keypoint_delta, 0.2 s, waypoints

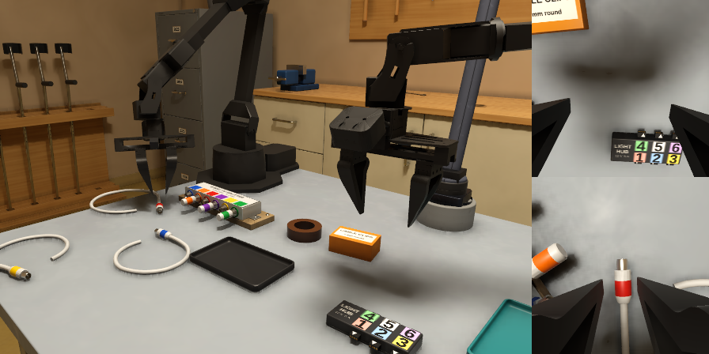R -209 269 795, 7 97 -24, -96 0 -28, 23. L 155 207 518, -1 100 -2, 76 -1 -65, 66. Camera 315, 0 29 96, 100 0 0

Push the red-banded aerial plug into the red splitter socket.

R500503500499500501499500501 L500500500500500500500500500
